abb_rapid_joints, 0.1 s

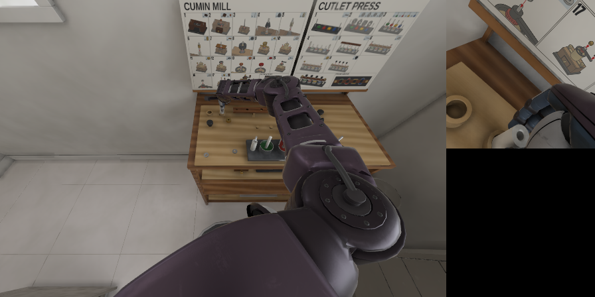R joints 78 39 -108 56 58 -43 70, 645 -337 60, 0 0 -100, 87 -50 0, 16, tips 13 21 105, 20 51 106, 5 49 106, -8 34 55, -18 33 50. Torso joints 763. Base. Head -30 57. Camera 112 -37 610, 47 -27 -84, -50 -87 0
MoveAbsJ [78.0,39.4,-107.8,55.6,57.5,-43.1,70.4], vmax, fine, tool0;
g_MoveTo 16.4;
Set_thumb [12.8,21.3,104.9];
Set_index [20.2,51.5,106.0];
Set_middle [4.9,49.0,106.5];
Set_ring [-8.4,34.2,55.0];
Set_little [-18.0,32.9,50.2];
Set_torso [762.6];
Set_base [0.0,0.0,0.0];
Set_head [-29.8,57.3];

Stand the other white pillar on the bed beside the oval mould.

g_MoveTo 0.9;
Set_thumb [13.3,31.8,101.9];
Set_index [19.2,48.1,104.5];
Set_middle [4.9,46.2,103.9];
Set_ring [-8.4,34.2,53.5];
Set_little [-17.5,32.9,48.7];
Set_base [0.0,0.1,0.0];
